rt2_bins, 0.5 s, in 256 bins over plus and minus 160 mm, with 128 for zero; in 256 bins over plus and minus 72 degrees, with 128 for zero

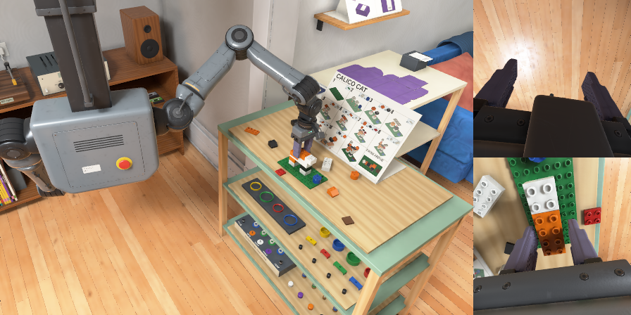R -28 -705 880, 0 1 -100, -30 95 1, 44. L 534 177 602, 0 0 -100, 0 -100 0, 94. Base. Camera -1026 -94 1755, 74 -26 -62, -31 -95 2

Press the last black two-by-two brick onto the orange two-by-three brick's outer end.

0 129 127 132 128 128 128 135 128 128 128 128 128 128 0 128 128 128
